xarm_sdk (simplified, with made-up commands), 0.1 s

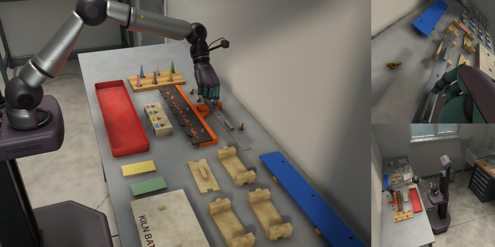R 661 -149 943, 0 -2 -100, -1 -100 2, 29, tips 15 17 124, 16 77 125, 6 45 63, -10 43 55, -22 42 51. Base. Camera 201 -1131 1578, 29 77 -56, 94 -34 1
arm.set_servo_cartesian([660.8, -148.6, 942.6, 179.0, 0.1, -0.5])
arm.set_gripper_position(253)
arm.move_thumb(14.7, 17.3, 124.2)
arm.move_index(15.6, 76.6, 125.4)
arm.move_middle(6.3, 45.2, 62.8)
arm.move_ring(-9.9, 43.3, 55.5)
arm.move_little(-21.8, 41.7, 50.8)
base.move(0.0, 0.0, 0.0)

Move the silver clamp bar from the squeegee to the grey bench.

arm.set_servo_cartesian([686.5, -215.0, 932.9, 179.1, -0.5, -0.4])
arm.set_gripper_position(120)
arm.move_thumb(16.1, 36.7, 120.5)
arm.move_index(17.4, 57.1, 121.6)
arm.move_middle(6.3, 45.3, 62.7)
arm.move_ring(-10.2, 42.8, 55.6)
arm.move_little(-21.4, 41.7, 50.8)
